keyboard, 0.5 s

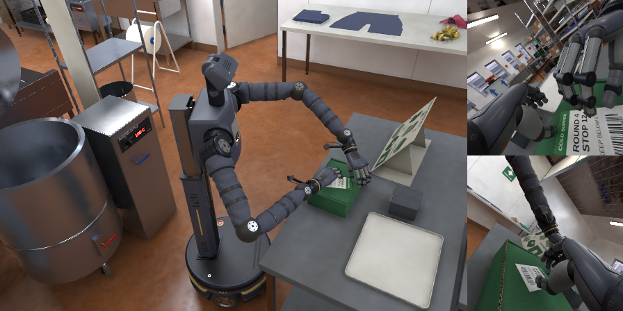R 352 1160 1209, 54 72 43, 56 -69 46, 31, tips 15 24 124, 21 69 125, 4 70 125, -12 70 122, -28 72 109. L 458 1171 1183, 10 91 -40, -22 41 88, 49, tips 16 -16 124, 21 -79 125, 4 -79 125, -12 -80 122, -27 -82 109. Base. Camera 2104, -5 63 77, 100 8 0

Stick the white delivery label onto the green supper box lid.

R> d3 f1 s1 L> z10 thumb -2 1 0
